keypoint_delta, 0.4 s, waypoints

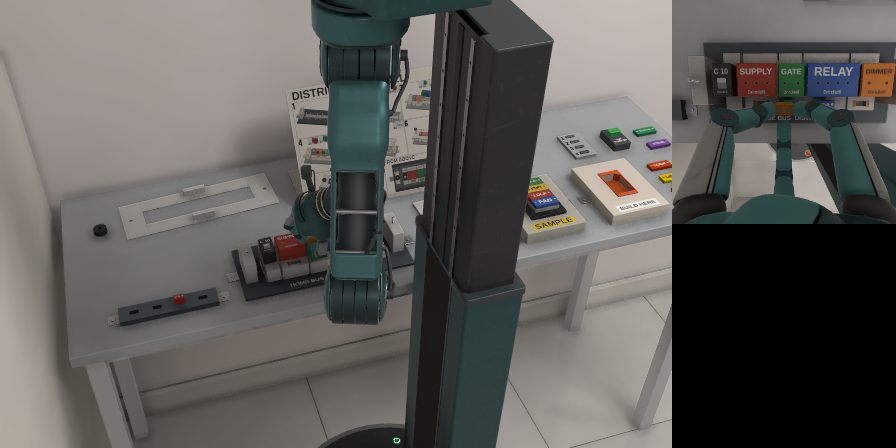R -66 1058 1223, -12 91 40, 96 21 -19, 18, tips 0 -19 152, 17 10 153, -11 6 150. Base. Camera 1159, -1 64 77, 100 2 0

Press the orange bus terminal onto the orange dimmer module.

R499500500514503497486497503t500505499i495496498m500500500 B405500499
